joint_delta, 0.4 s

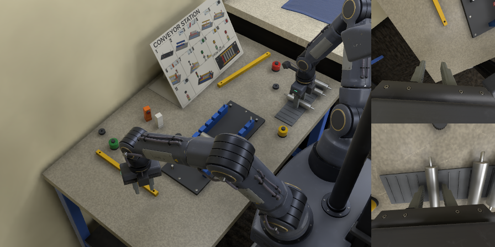R joints 33 29 -2 120 -39 25 -1, 329 -386 22, 0 0 -100, 1 -100 0, 38. L joints 14 17 -2 95 -21 64 -42, 433 375 216, 0 0 -100, -56 -83 0, 34. Torso joints 529. Base. Camera -188 850 1447, 43 -47 -77, -76 -65 -3

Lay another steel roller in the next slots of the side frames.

R501500501499501501499462 B500500500
